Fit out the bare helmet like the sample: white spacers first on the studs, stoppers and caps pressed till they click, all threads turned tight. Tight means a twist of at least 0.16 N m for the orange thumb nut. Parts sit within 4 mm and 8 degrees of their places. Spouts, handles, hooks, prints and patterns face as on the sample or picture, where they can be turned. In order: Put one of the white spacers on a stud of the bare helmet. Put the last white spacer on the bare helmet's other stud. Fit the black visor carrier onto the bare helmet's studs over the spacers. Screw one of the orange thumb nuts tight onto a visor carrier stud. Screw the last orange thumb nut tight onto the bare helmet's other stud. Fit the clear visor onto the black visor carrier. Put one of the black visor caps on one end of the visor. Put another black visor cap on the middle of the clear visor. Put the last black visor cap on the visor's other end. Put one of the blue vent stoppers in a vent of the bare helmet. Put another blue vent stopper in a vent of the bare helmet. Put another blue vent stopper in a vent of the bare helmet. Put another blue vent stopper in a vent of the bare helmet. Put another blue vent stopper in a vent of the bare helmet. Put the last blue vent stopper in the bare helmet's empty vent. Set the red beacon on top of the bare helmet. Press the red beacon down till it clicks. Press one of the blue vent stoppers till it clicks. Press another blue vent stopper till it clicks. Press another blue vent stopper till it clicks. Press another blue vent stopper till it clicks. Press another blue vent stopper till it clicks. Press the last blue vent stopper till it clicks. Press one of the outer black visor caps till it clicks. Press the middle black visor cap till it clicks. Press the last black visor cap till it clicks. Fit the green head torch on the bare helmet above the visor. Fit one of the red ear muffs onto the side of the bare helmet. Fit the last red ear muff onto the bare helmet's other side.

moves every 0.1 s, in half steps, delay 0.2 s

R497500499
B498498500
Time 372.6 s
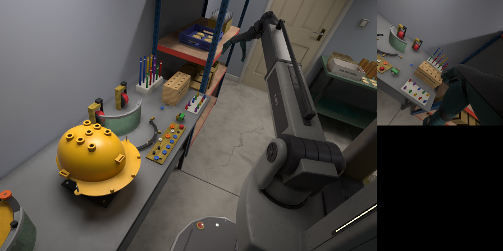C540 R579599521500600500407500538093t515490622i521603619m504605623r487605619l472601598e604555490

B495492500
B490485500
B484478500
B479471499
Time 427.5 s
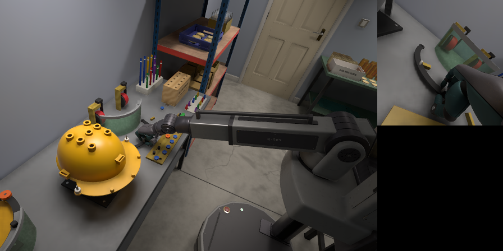C540 R480692431496600503415495552004t517531604i518565605m506536586r492532578l482532570e530636411

Rt500502500i500495499
Rt500500499i500498499
Rt501503497i501496497m500499497r500499497l501500498
Rt501506496i502493496m500498496r500499496l502499496
Ri501493496m500498496r500499496
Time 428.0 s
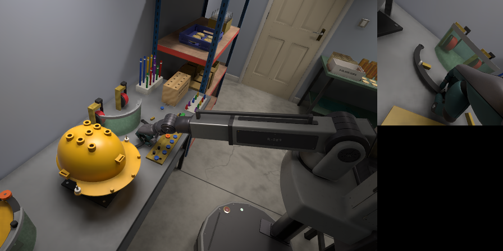C540 R480692431496600503415495552001t518532604i519561604m506536586r492532577l482532570e530636411

Rt500508497i501492496m500498496r500499496l502499496
Ri501492496m500498496r500499496l501499496
Rm500499496r500499496l501499496
Rm500499496r500499496l501499496
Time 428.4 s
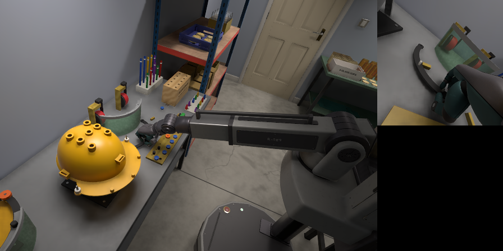C540 R480692431496600503415495552000t518534604i519559604m507533580r492530573l483530564e530636411

Rm500499496r500499496l501500497
Rt500507496m500499496r500499496
Rm500499496r500499496l500501498
hold
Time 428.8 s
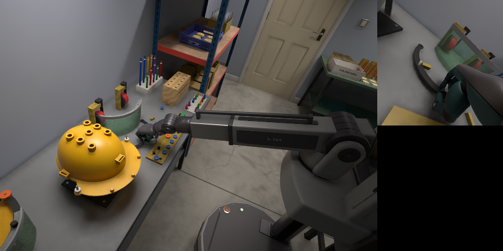C540 R480692431496600503415495552000t518535604i519559604m507532575r492529569l484530560e530635411

Rm500500497r499500496l501500503
Rl501500503
hold
Rl501500503
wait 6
R498492501
R498484501
R501480502
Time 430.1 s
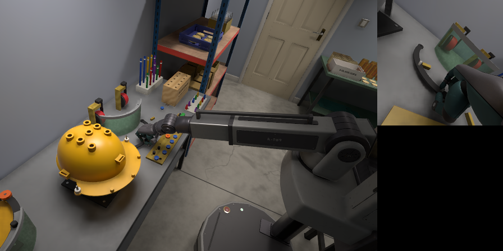C540 R480692431496600503415495552000t518535604i519560604m507532571r492528567l483530560e530635411

R501478502500500504500
R498478501503500505500
R500480500503500505500
R501480502503500505500
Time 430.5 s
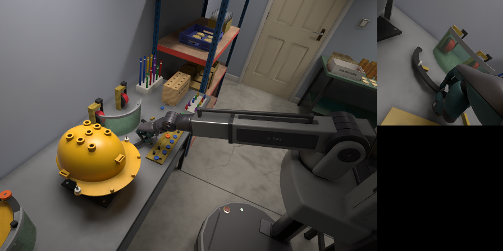C540 R480688431494600504415493552000t518536603i519559604m507532571r492528567l483530560e531632410

R501480502503500505500
R500480500503500505500
R500482500503500505500
R501490502
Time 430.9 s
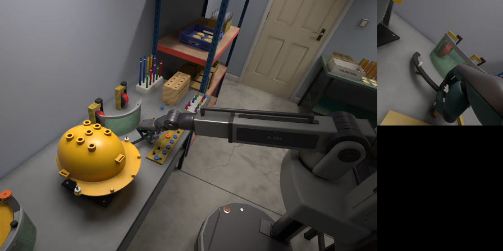C540 R480683431490599506415488552000t518537602i519560605m507532571r492528567l483530560e533629409

hold
hold
hold
R498486501
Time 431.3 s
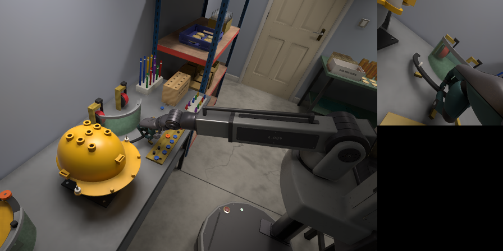C540 R480681431488599507416486552000t518537602i518560605m507532571r492528567l483530560e534628409

R498470501
R501452502
R500436500
R498416497
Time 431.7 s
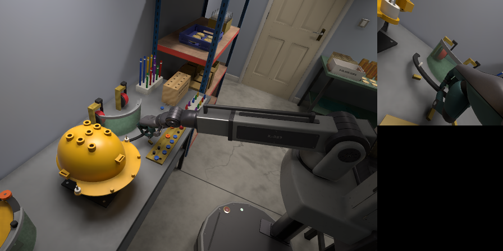C540 R480675431488599508416486552000t518537602i518560605m507532571r492528567l483530560e534623409

R499404494
R500396488
R500392484
R498392478
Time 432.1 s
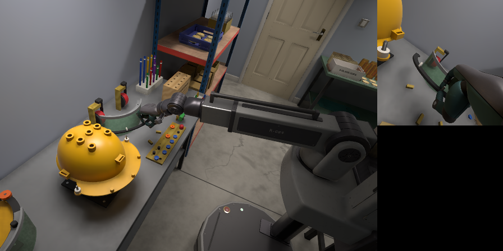C540 R480654429488599507416486552000t518537602i518560605m507532571r492528567l483530560e535606407

R497394472
R496396465
R495400456
R495406447
